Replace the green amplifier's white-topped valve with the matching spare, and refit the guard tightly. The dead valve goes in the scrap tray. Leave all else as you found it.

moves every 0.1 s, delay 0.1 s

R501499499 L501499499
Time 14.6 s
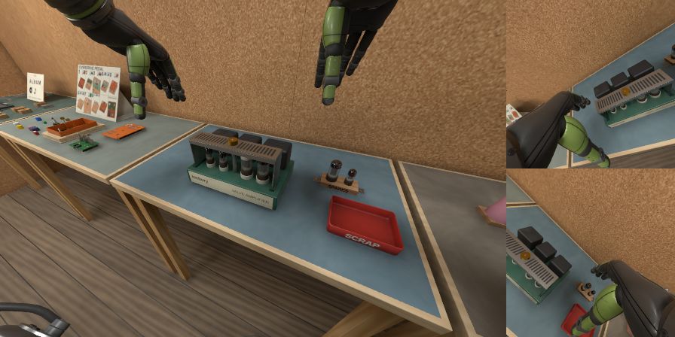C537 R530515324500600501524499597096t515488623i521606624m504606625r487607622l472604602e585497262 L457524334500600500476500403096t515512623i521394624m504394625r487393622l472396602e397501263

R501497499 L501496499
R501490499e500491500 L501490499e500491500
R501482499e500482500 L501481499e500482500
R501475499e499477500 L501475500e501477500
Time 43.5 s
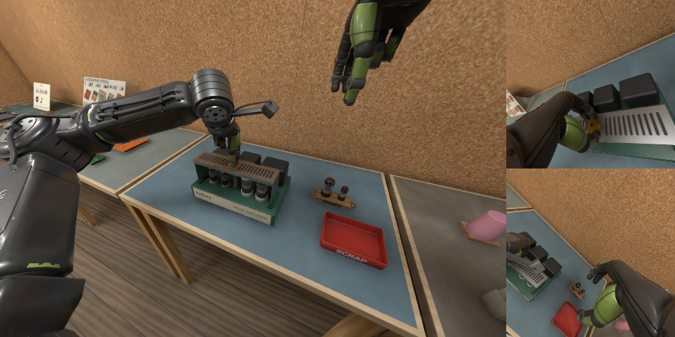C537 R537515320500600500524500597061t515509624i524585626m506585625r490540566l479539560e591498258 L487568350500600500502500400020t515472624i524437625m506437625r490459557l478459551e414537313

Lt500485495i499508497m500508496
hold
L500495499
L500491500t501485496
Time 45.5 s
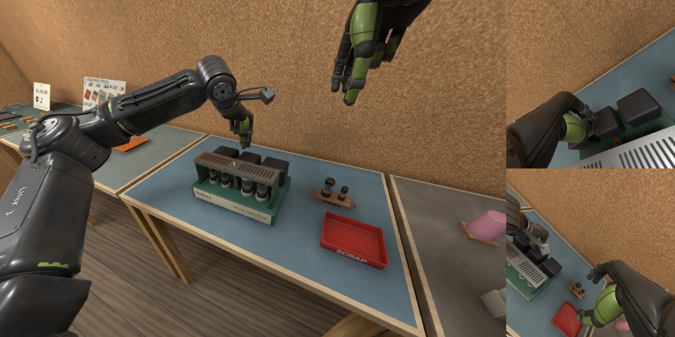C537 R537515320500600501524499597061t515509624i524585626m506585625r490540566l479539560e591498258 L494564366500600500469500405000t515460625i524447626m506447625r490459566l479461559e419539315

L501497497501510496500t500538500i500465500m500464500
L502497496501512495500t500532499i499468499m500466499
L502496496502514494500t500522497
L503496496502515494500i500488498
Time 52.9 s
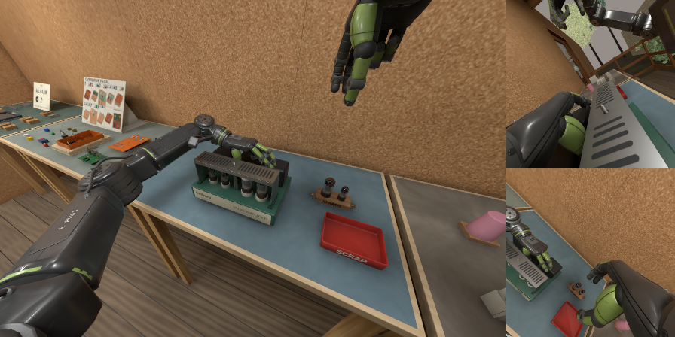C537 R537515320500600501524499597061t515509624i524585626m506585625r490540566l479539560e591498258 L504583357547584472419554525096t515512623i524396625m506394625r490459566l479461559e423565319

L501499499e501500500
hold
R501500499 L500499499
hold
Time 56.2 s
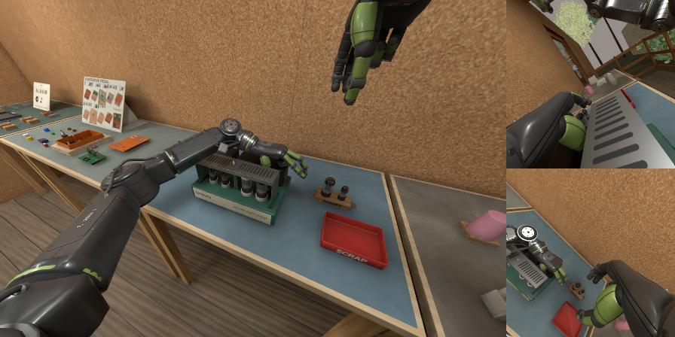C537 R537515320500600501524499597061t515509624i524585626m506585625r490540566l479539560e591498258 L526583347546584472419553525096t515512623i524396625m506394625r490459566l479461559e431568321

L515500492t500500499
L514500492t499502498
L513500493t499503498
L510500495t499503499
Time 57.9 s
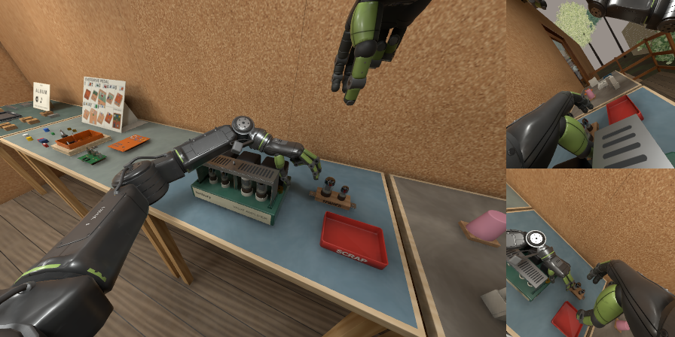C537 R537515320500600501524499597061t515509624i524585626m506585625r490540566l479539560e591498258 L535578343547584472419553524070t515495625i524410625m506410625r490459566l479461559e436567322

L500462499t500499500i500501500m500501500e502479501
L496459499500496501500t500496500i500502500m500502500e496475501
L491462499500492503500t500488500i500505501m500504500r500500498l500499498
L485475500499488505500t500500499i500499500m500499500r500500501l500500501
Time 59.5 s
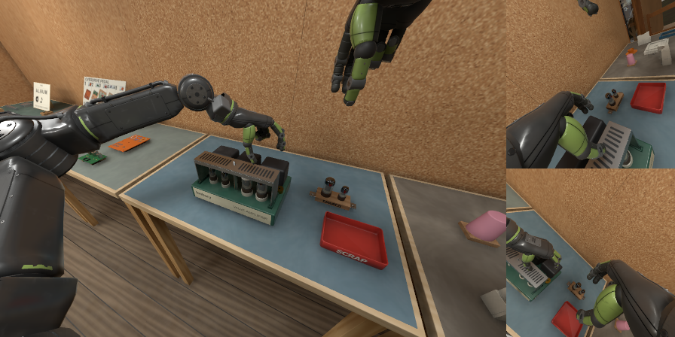C537 R537515320500600501524499597061t515509624i524585626m506585625r490540566l479539560e591498258 L509560347529596496415524453068t515495625i524412625m506412625r490459566l478461560e408538309

L482499501498483507500
L482499501498483508500
L482500501499483508500e498485492
L482500502499483508500e498485492
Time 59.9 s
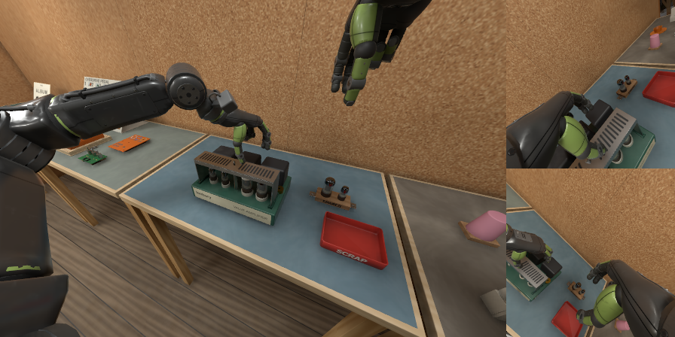C537 R537515320500600501524499597061t515509624i524585626m506585625r490540566l479539560e591498258 L501560348519598500428514432068t515495625i524412625m506412625r490459566l478461560e405532305

L482499501499484507500
L483499501498484507500
L483500501498483507500
L484507501499484507500
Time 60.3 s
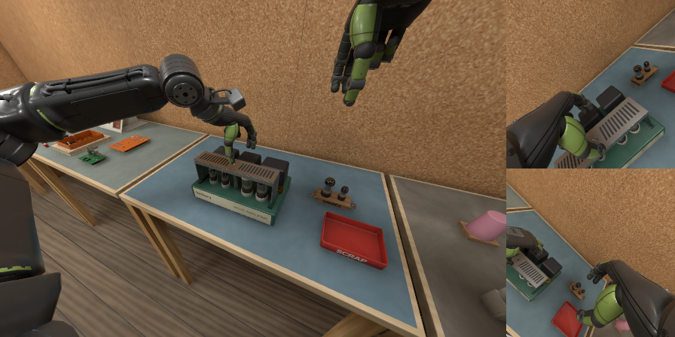C537 R537515320500600501524499597061t515509624i524585626m506585625r490540566l479539560e591498258 L492561349509600501446505416068t515495625i524412625m506412625r490459566l478461560e404527302

L486516501499487506500
L492523501499492504500
L498526500e500505502
L500521499
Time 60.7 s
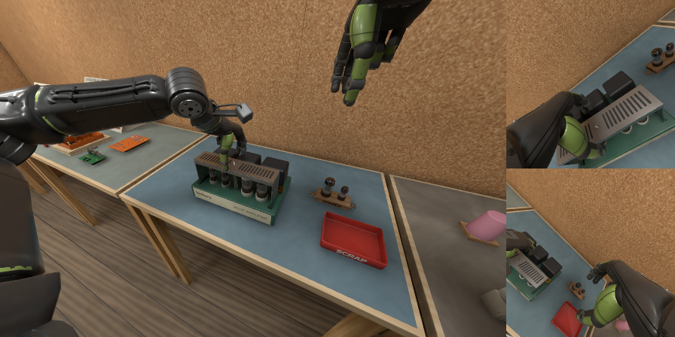C537 R537515320500600501524499597061t515509624i524585626m506585625r490540566l479539560e591498258 L487569350501600500460500408068t515495625i524412625m506412625r490459566l478461560e404526302

L500512498
L501505498
hold
hold
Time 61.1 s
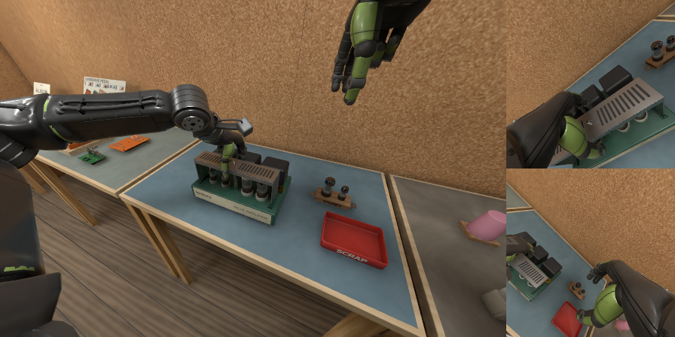C537 R537515320500600501524499597061t515509624i524585626m506585625r490540566l479539560e591498258 L487574350501600500460501408068t515495625i524412625m506412625r490459566l478461560e404528302

hold
Rt500506500i500495500m500495500 Lt500496500i500505500m500505500
hold
Rm500495500 Li500505500m500505500
Rt500504500i500495500m500495500 Lt500496500i500505500m500505500
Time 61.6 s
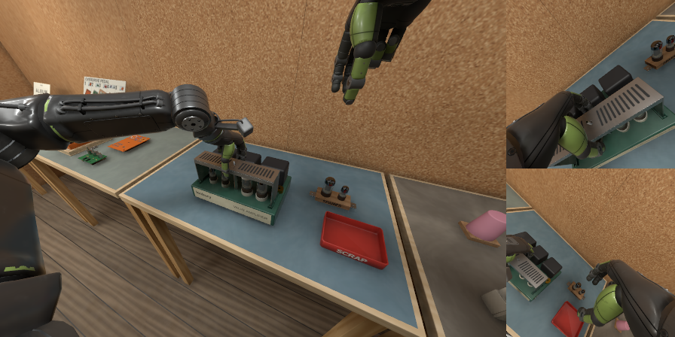C537 R537515320500600501524499597052t515514624i524581626m506580625r490540566l479539560e591498258 L487574350501600500460501408061t515492625i524416625m506416625r490459566l478461560e404528302

Rt500503500i499498500m500498500r500500499 Li500505500m500505500
Rt500501500i500498500m500498500 Lt500496500i500505500m501500500
Rt500503500i500498500m500498500 Lt500496500i500499500m500498500
Rt500501500m500499500 Lt500496500i500499500
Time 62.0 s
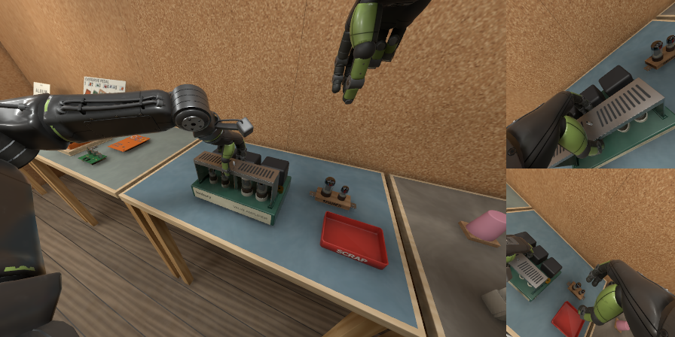C537 R537515320500600501524499597046t515516624i524578626m506577625r490540566l479539560e591498258 L487574350501600500460501408055t515488625i524419625m507418625r490459566l478461560e404528302

Rt500504500i500497500m500498500 Lt500497500i500503500m500503500r500500499l500500499
Rt500499500i500499500m500501500r500500501 Lt500493499i500507499m500506499r500500497l501500498
Rt500499500i500501500 Lt501489498i499509499m500509498l501500497
Ri500501500m500501500 Lt501489499m500507499r500500497
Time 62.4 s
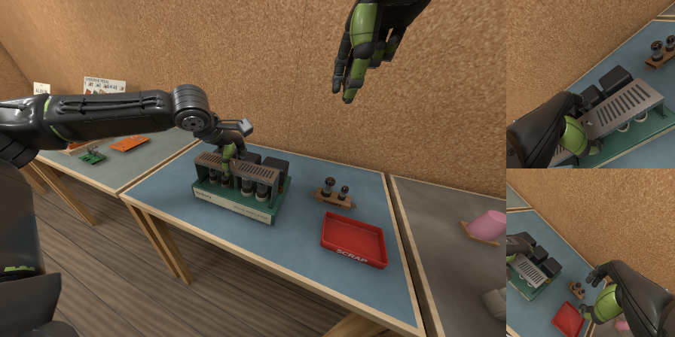C537 R537515320500600501524499597042t515519625i524575626m506575625r490540566l479539560e591498258 L487574350501600500460501408053t515487625i524419625m506419625r490459565l479461559e404528302

Lt501487499i499509500m500507499r500500497l501500497
L500497498r500500497
L500495498r500500497l501500498
L500493498r500500497l500500498
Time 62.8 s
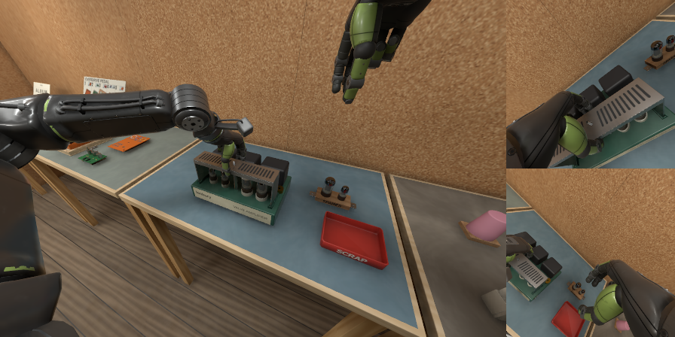C537 R537515320500600501524499597044t515517625i524576626m506577625r490540566l479539560e591498258 L487574350501600500460500408051t515486625i524420626m507420625r490460561l479461555e404528302

L501490498
L501486498r500499497l500500498
L501481498
L501475499
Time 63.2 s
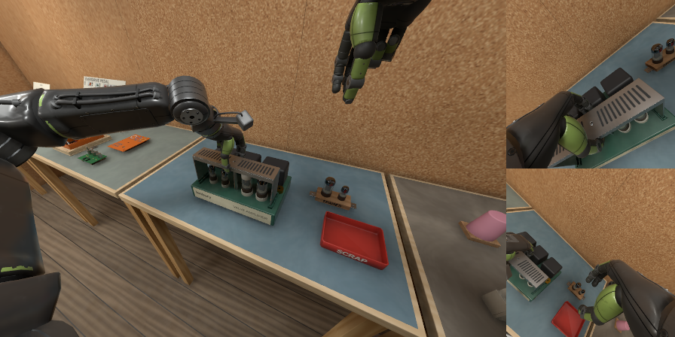C537 R537515320500600501524499597044t515517625i524576626m506577625r490540566l479539560e591498258 L487570350501600500460500408051t515486625i524420626m507420625r490459559l479461553e404527302

L501469499r499499498l500499499
L501461499
R500501500500501500500 L499455500e507482495
R499506502500505500500 L495453502500500501500e507482494
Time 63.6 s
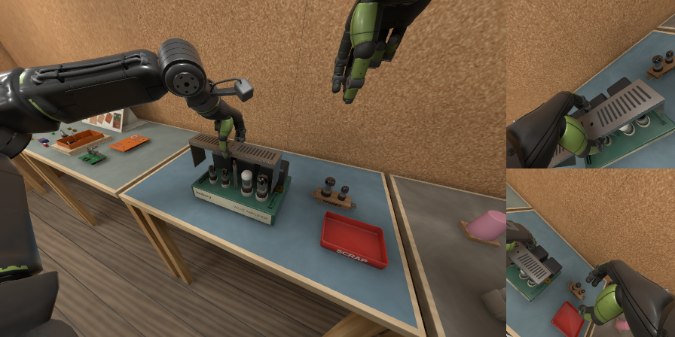C537 R537515320500600501524499597044t515517625i524576626m506577625r490540566l479539560e591498258 L487556350501600500460500409051t515487625i524421626m507420625r490458556l479460552e406523301

R498512504500509500500 L486459505r500499499l500499499e502489494
R496517507500513501500 L472474512e491501493
R495521509500515501500 L460488518e483509492
R493524511500517500500 L454496520e480513492
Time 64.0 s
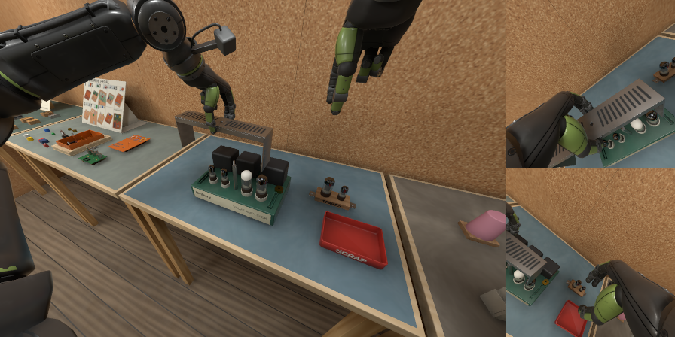C537 R536521323499600500538500592044t515517625i524576626m506577625r490540566l479539560e588498260 L478542354501600500459500409051t515487625i524421626m507420625r490457556l478459551e405519298

R494525511500519500500 L454498520e482514493
R494525511500519501500 L455498519e485513494
R495526510500519501500 L456498519e487512494
R496525510500518501500 L457497519e490509495
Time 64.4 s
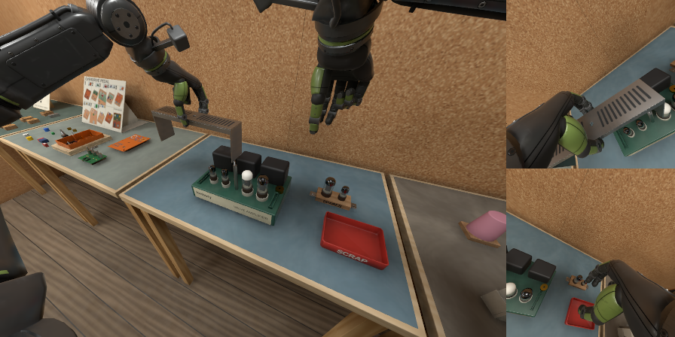C537 R533532328498600500562501578044t515517625i524576626m506577625r490540566l479539560e582499265 L458541363501600500459500409051t515487625i524421626m507420625r490457556l478459551e398525295

R495525510500518501500 L457497519
R495525511500519501500 L459497518
R494526511500519500500 L463498516
R494526511500519500500 L468498513
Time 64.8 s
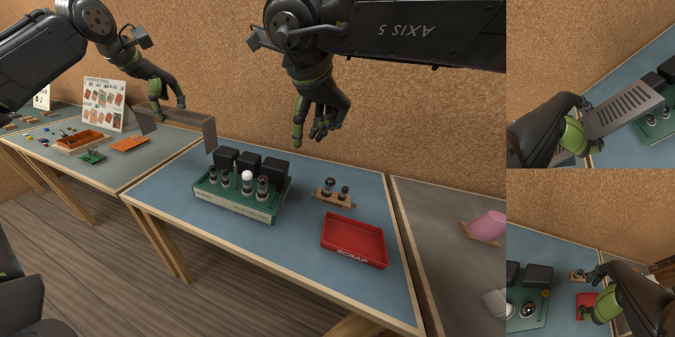C537 R531544334497600501581502558044t515517625i524576626m506577625r490540566l479539560e574501271 L440541371501600500459500409051t515487625i524421626m507420625r490457556l478459551e395528293

R495525510500518501500 L475497510
R495525510500518501500e480518519 L482497507
R495525510500518501500e482526523 L489498504
R495526511500519501500e482532525
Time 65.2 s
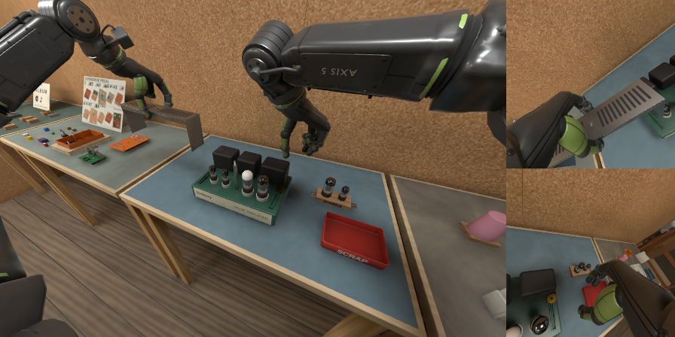C537 R528555339496600501594503533044t515517625i524576626m506577625r490540566l479539560e566507279 L430541376501600500459501409051t515487625i524421626m507420625r490457556l478459551e394530294

R494526511500519501500e480529521 L500498499
R494525510500518501500e476525517
R495524509500517500500e476522512
R496522508500515500500
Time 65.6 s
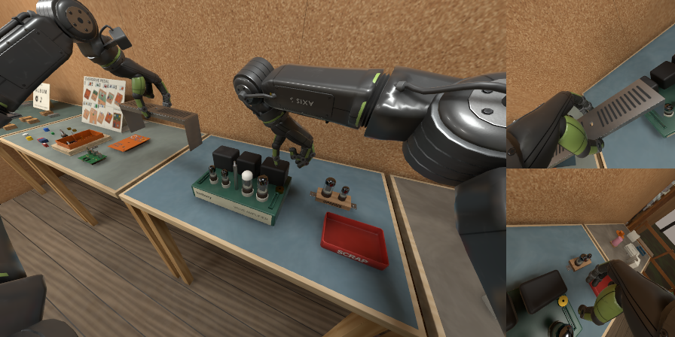C537 R525567344495600502600505506044t515517625i524576626m506577625r490540566l479539560e558519287 L429541376501600500459501409051t515487625i524421626m507420625r490457556l478459551e394530294

R497518505500510501500
R499515501500505501500
R501511499
R501505498
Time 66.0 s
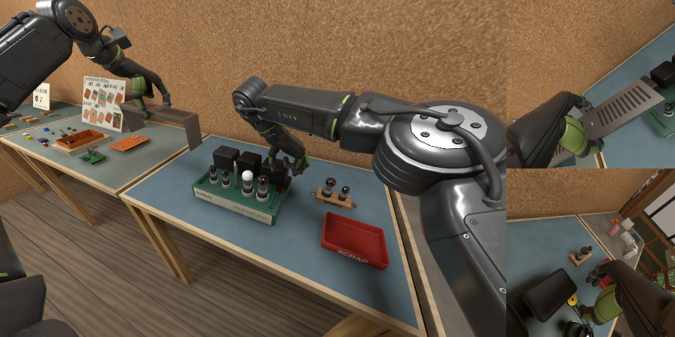C537 R524575346495600502600505493044t515517625i524576626m506577625r490540566l479539560e552526290 L429541376501600500459501409051t515487625i524421626m507420625r490457556l478459551e394530294

hold
hold
R500503499500498499500
R500509500500496498500
R499514500500494498500e501513505
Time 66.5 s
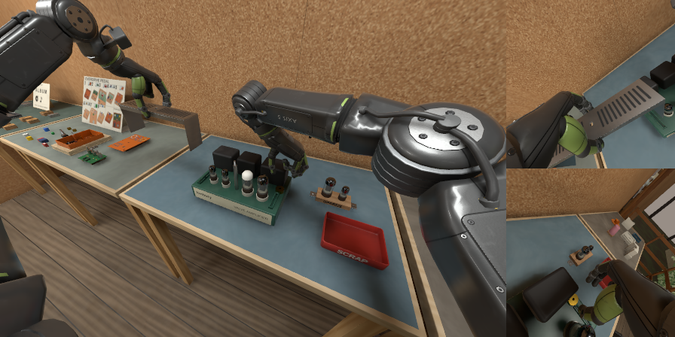C537 R524576347495600502600505494044t515517625i524576626m506577625r490540566l479539560e552527291 L429541376501600500459501409051t515487625i524421626m507420625r490457556l478459551e394530294

R498516500501494498500e503517506
R499518500501496499500
R500519499
R501514498500499500500
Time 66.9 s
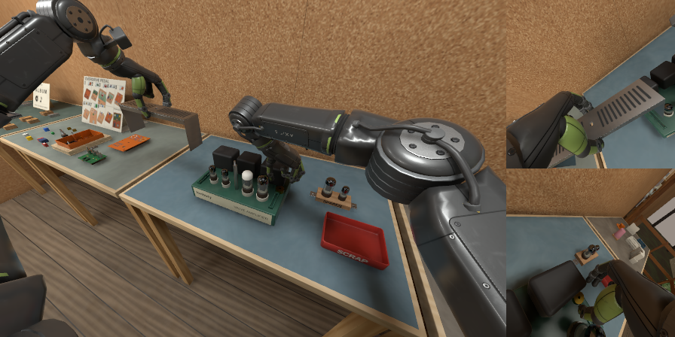C537 R523583347498600502600502502044t515517625i524576626m506577625r490540566l479539560e554532293 L429541376501600500459501409051t515487625i524421626m507420625r490457556l478459551e394530294

R501509498e500510503
Re499508503
hold
hold
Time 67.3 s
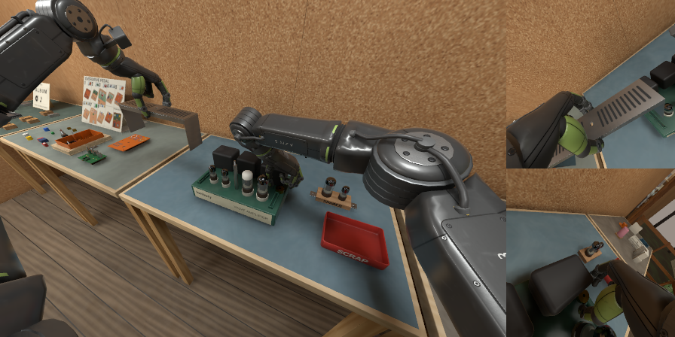C537 R523588347498600502600502502044t515517625i524576626m506577625r490540566l479539560e555536294 L429541376501600500459501409051t515487625i524421626m507420625r490457556l478459551e394530294

hold
R501500499
R501502499
R501503498
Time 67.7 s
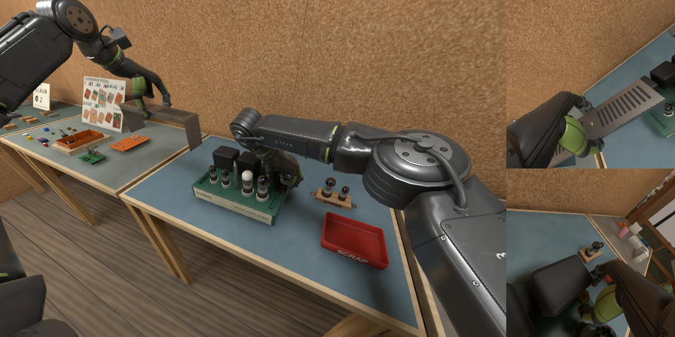C537 R523589347498600502600502502044t515517625i524576626m506577625r490540566l479539560e555536294 L429541376501600500459501409051t515487625i524421626m507420625r490457556l478459551e394530294

R501504498
R501505498
R501505498
R501504498
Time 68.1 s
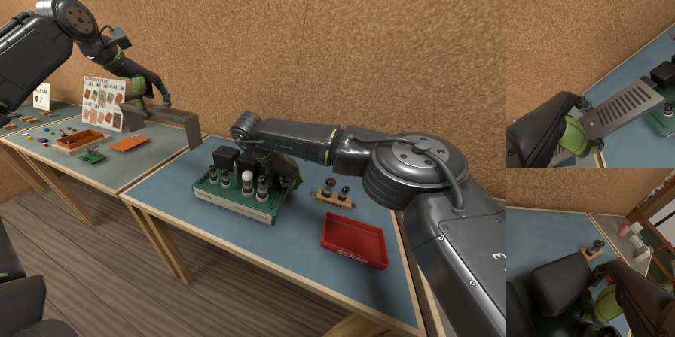C537 R523591347498600502600502502044t515517625i524576626m506577625r490540566l479539560e555537294 L429541376501600500459501409051t515487625i524421626m507420625r490457556l478459551e394530294

R501504499
R501503499
R501502499
R501502498
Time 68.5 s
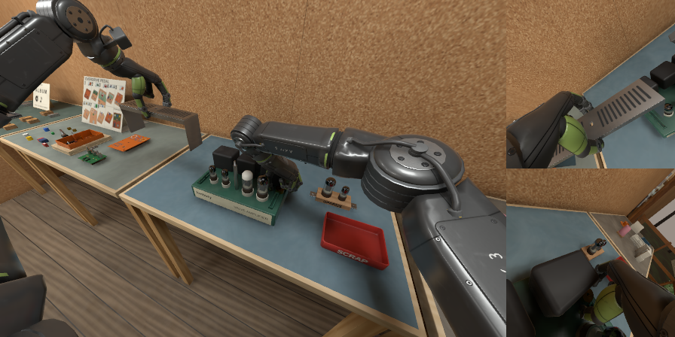C537 R523593347498600502600502502044t515517625i524576626m506577625r490540566l479539560e555538295 L429541376501600500459501409051t515487625i524421626m507420625r490457556l478459551e394530294

R501502498
R501499499
hold
R500499498
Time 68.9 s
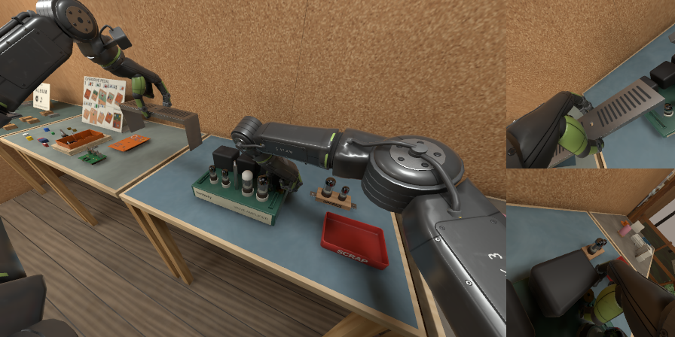C537 R523593348498600502600502502045t515517624i524576626m506577625r490540566l479539560e555538295 L429541376501600500459501409051t515487625i524421626m507420625r490457556l478459551e394530294

hold
hold
Rt499500500
Rt499504500i500496500m500497500
Rt499505500i500494500m500495500
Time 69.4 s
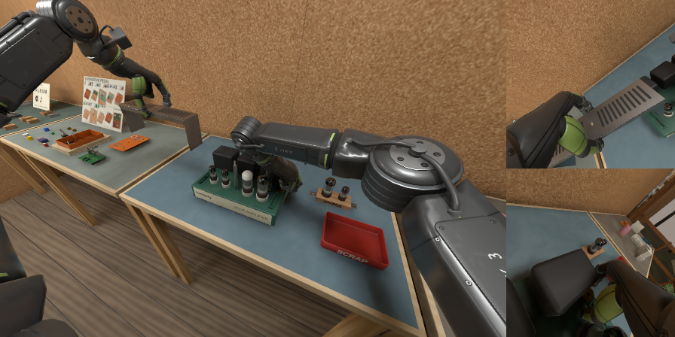C537 R523593347498600502600502502044t515517624i524576626m506577625r490540566l479539560e555538295 L429541376501600500459501409051t515487625i524421626m507420625r490457556l478459551e394530294

Rt500505500
Rt500505500m500496500
Rt500505500i500499500m500496501
Rt500505500m500496501
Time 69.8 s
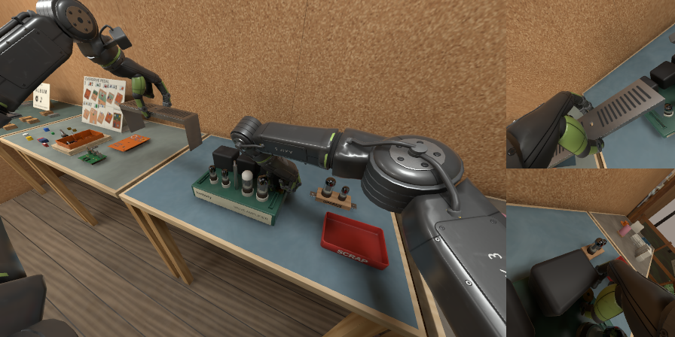C537 R523593347498600502600502502035t515522625i524572626m506571625r490540566l479539560e555538295 L429541376501600500459501409051t515487625i524421626m507420625r490457556l478459551e394530294

Rt500505500m500495500
Rt500505500m500494500
Rt500506499m500494499
Rt500506499m500499499
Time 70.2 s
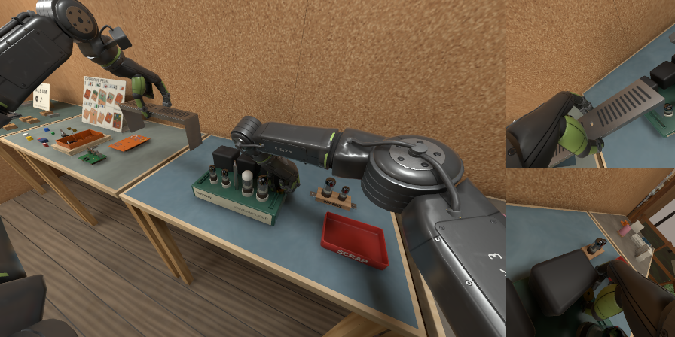C537 R523593347498600502600502502028t515527625i524573626m506567626r490540566l479539560e555538295 L429541376501600500459501409051t515487625i524421626m507420625r490457556l478459551e394530294

Rt500503500
Rt500505499i499495499m500495498r500500499
Rt501511497i499491498m500491497r500500497l501500498
Rt502517494i499489497m500489496
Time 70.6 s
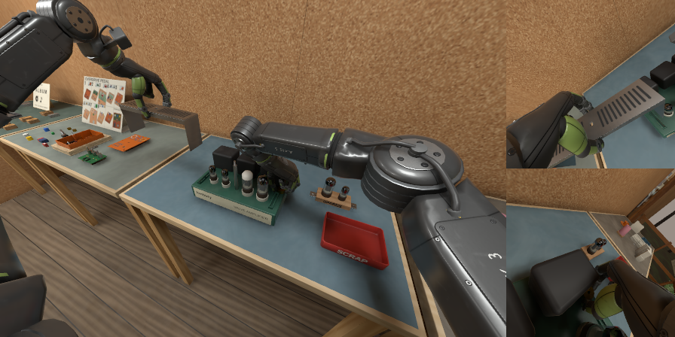C537 R523593347498600502600502502026t515529625i524572626m506567626r490540566l479539560e555538295 L429541376501600500459501409051t515487625i524421626m507420625r490457556l478459551e394530294

R500499499500500500500t501515495r500500497l501500497
R500497499r500500497l501500497
R499494499i499491498m500489496
R499488499r500500497l500500498
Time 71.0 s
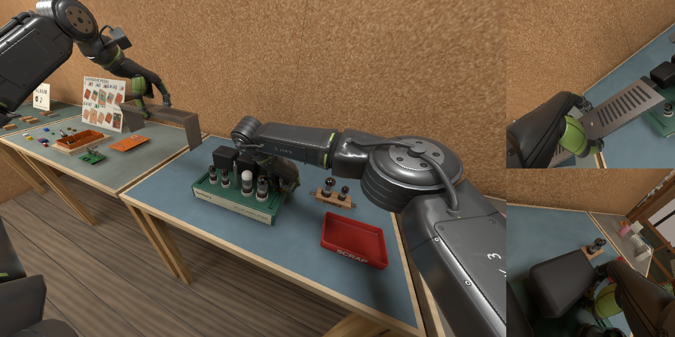C537 R523593347498600502600502502020t516532624i523568625m506566625r491540562l480539556e555538295 L429541376501600500459501409051t515487625i524421626m507420625r490457556l478459551e394530294

R501484499t500512496i500496499r499500497l500500498
R502479499t500509497i500498500m500492497l500500498
R502474498r500501497l500501498
R501465499t500511497l500501498
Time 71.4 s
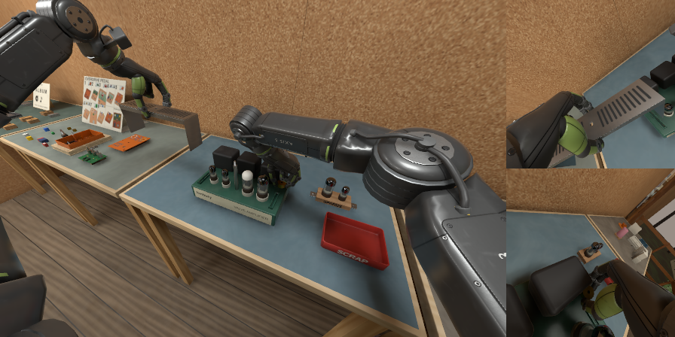C537 R523586347498600502600502502021t516530624i524567625m506565625r490540559l479539553e555535294 L429541376501600500459501409051t515487625i524421626m507420625r490457556l478459551e394530294

R500459500500499500500t500513496i499497499m499491497r500501498e487476491
R496465503500494500500t500515496i499496499m499490497r499501499l500501499e485478490 Li500508498m499506499l500499500
R491477508500487500500m500490496e485487493
R489489510500483499500m500490496r500501499l500501499e488496497
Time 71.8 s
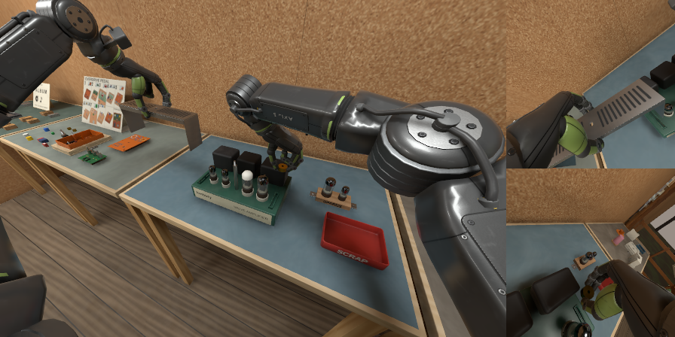C537 R522572348498600502600502506020t516531624i523567625m506565626r490541557l479540552e551526291 L429541376501600500459501409051t515487625i524421626m506420625r490457556l478459551e394530294

R488495511500483500500r500502499l500501499e491503500
R488498511500482500500e493507503
R488498511501482500500e494506503
R488497511501482500500
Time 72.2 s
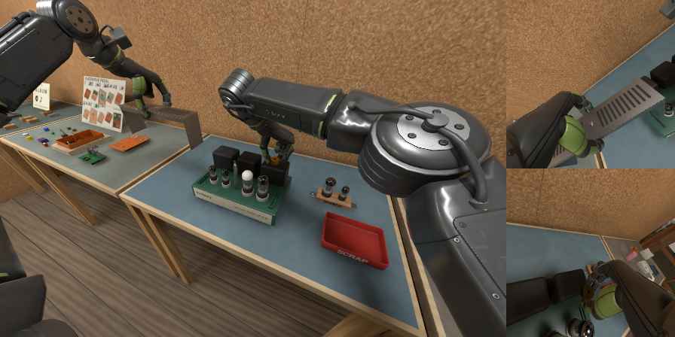C537 R516570354499600500594501535020t516531624i523567625m506565626r490543556l478542551e548526290 L429541376501600500459501409051t515487625i524421625m506420625r490457555l478458551e395530294

R488497511500483500500
R487497511500483500500
R487498511501482500500
R488498511501482500500e496507503
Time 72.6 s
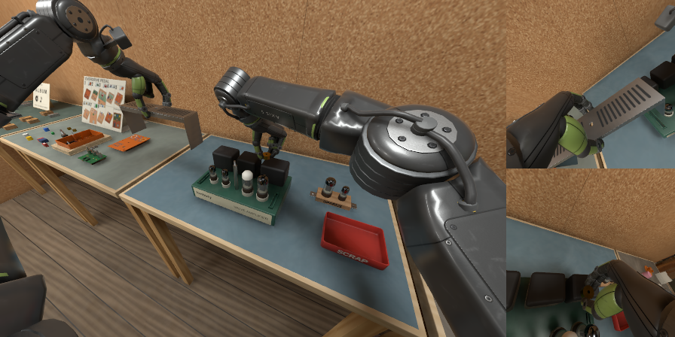C537 R510569360499600500582501558020t516531624i523567625m506565626r490543556l478542551e545527290 L429541376501600500459501409051t515487625i524421625m506420625r490457555l478458551e395530294

R489497510500482500500e496509503
R489498510500483500500
R488497511501483500500
R487497511501483500500
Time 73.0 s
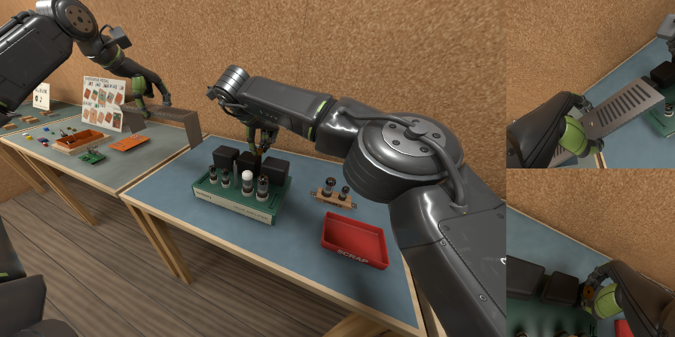C537 R505568365500600500563500577020t516531624i523567625m506565626r490543556l478542551e544529291 L429541376501600500459501409051t515487625i524421625m506420625r490457555l478458551e395530294

R488498510500483500500
R491503508500486500500t499515495m500489495
R493509505500489500500
R497511502500494500500
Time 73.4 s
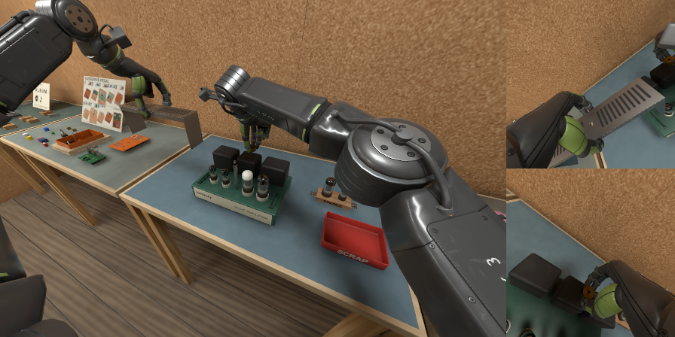C537 R500569370501600499544500590020t516531624i523567625m506565625r490543556l478542551e542531291 L429541376501600500459501409051t515487625i524421625m506420625r490457555l478458551e395530294

R500509500
R501505499501500501500
R501501498
hold
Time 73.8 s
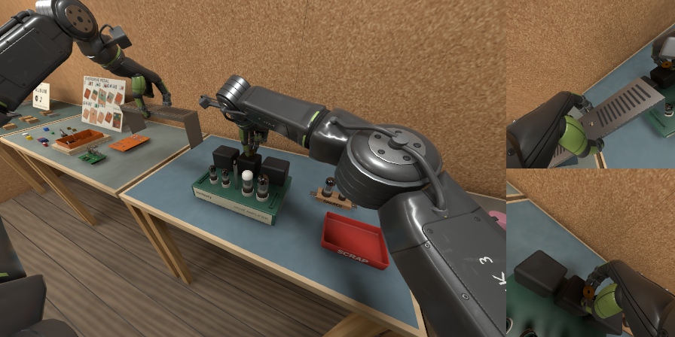C537 R499573370500600500541500591020t516531624i523567625m506565625r490543556l478542551e543533292 L429541376501600500459501409051t515487625i524421625m506420625r490457555l478458551e395530294

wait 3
R501499498
R499501498
R498502498
R498503498
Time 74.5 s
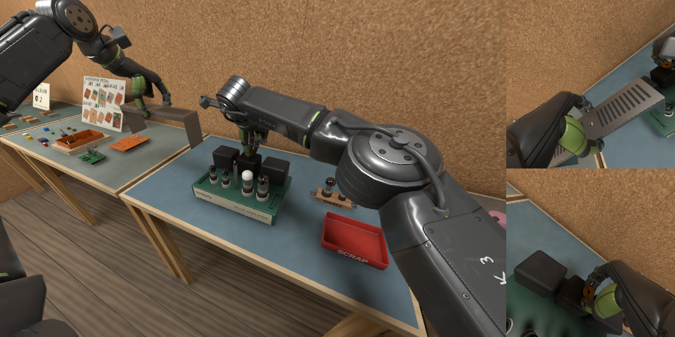C537 R499573370500600500541500591020t516531624i523567625m506565625r490543556l478542551e543533292 L429541376501600500459501409051t515487625i524421625m506420625r490457555l478458551e395530294

R499504498
R500504498
R501503498t498514495
R502502498
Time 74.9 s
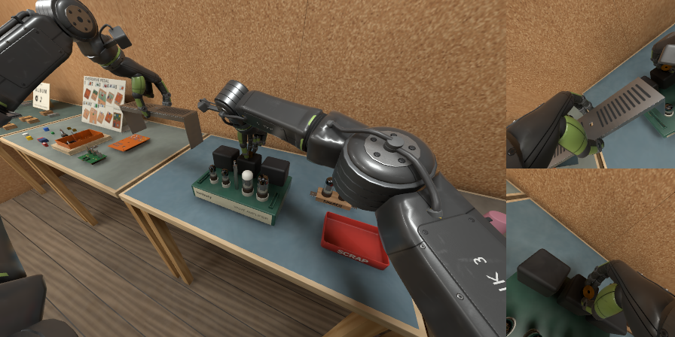C537 R498575370500600500541500591020t516531624i523567625m506565625r490543556l478542551e542534292 L429541376501600500459501409051t515487625i524421625m506420625r490457555l478458551e395530294

R501499498
R501498498
hold
hold
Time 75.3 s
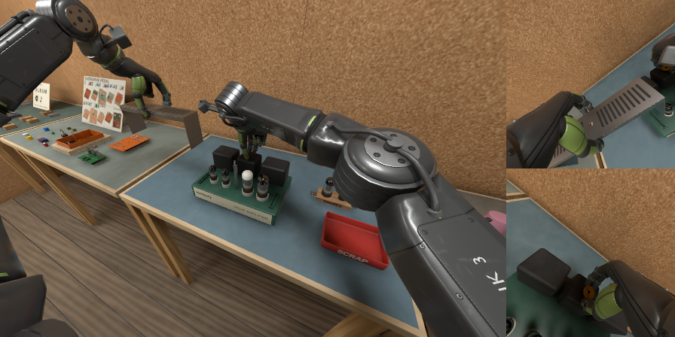C537 R498575370500600500541500591020t514531624i523567625m506565625r490543556l478542551e543534292 L429541376501600500459501409051t515487625i524421625m506420625r490457555l478458551e395530294

hold
Rt500515496i500498500
Rt500514496
Rt500507498i500499500m500495498
Rt500499500i500500499m500501500
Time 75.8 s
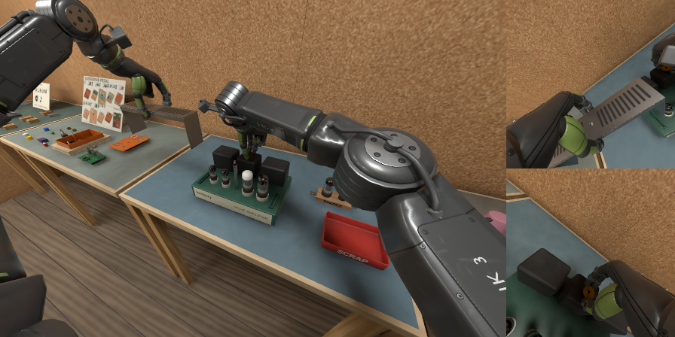C537 R498575370500600500541500591020t514531624i524567625m506565625r490543556l478542551e543534292 L429541376501600500459501409051t515487625i524421625m506420625r490457555l478458551e395530294

R501497498t500497500i500502500m500502500
Rt500496500i500504500m500504500
R501495498t500487500i500513501m500512500r500498502l500499502
R501492498t500481500i500517500m500518500r500499504l500499503
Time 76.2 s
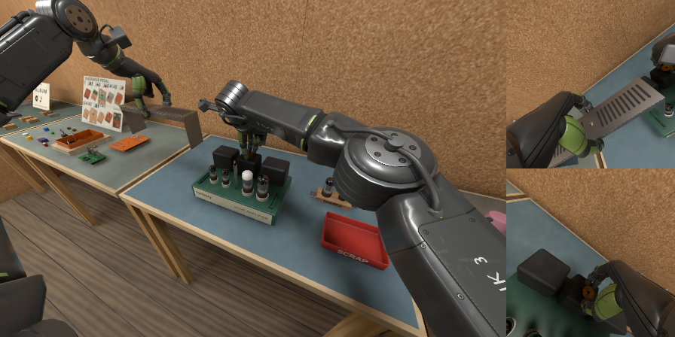C537 R498575370500600500541500591025t514528624i524568625m506567625r490543556l478542551e542534292 L429541376501600500459501409051t515487625i524421625m506420625r490457555l478458551e395530294

R501485498i500512500m500514500r500497505l501498506
R501478498r500499506l500500504
R501475492t501497500r500500504l500500502
R501477482r500500504l500500502
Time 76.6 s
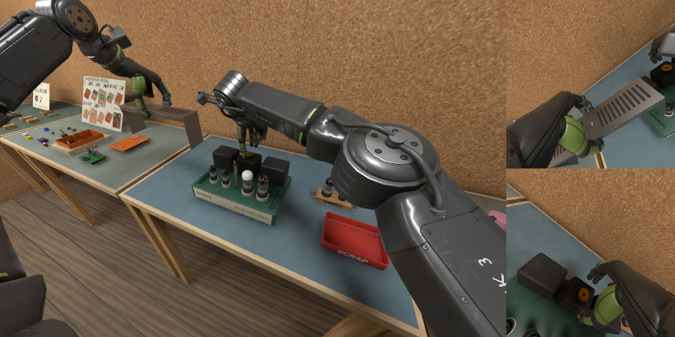C537 R498569370500600500541500591060t514510624i524584625m506584625r490540561l478540556e541532291 L429541376501600500459501409051t515487625i524421625m506420625r490457555l478458551e395530294

R502484474500499500500r500500502
R502493468r500500502
R501499465l501500501
R500500464r500500501l501500501
